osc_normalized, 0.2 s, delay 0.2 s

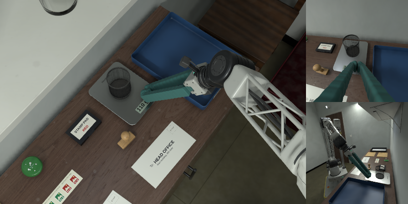R 819 331 53, 28 48 -83, 75 -65 -12, 0. Camera 307 395 1220, 38 -5 -93, -13 -99 1

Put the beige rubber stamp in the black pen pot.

[-0.177, 0.117, 0.165, -0.035, -0.034, -0.023, 0.58]
